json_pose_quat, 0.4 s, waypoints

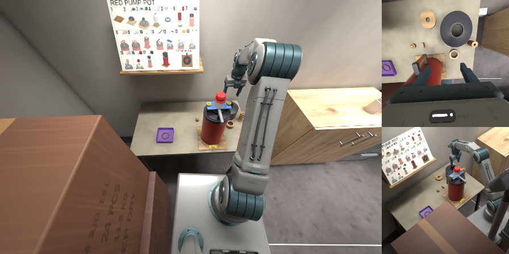R 638 -75 982, -1 1 -100, 9 -100 -1, 74. Base. Head 2 54. Camera -4 153 1512, 58 2 -81, 4 -100 0
{"arm": {"position": [0.638, -0.075, 0.982], "rotation": [0.004, -0.999, -0.047, 0.004], "gripper": 0.074}, "base": [0.000, 0.000, 0.000], "head": [0.038, 0.948]}

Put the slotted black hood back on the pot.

{"arm": {"position": [0.705, -0.124, 0.838], "rotation": [0.004, -0.999, -0.043, -0.001]}}
